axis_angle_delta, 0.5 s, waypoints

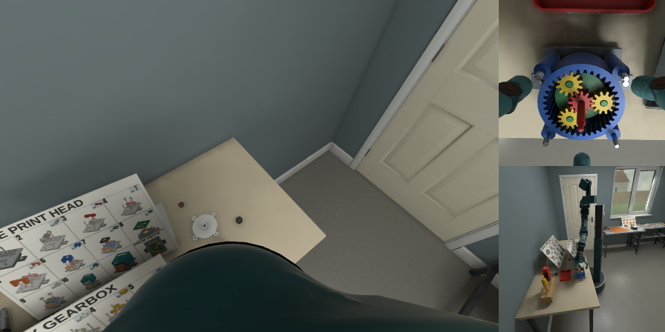R -19 604 87, 0 1 -100, -10 -99 -1, 102, tips 0 -59 153, 51 29 152, -51 30 152. Base. Camera 100 -16 785, 55 -13 -82, -23 -97 0

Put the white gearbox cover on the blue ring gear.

position: 0.0 0.0 4.5; rotation: -0.95 -0.33 0.01 0.1; gripper: 10.3; thumb: 0.0 0.0 0.0; index: 0.1 0.1 0.0; middle: 0.0 0.0 0.0
base: 0.0 0.0 0.0
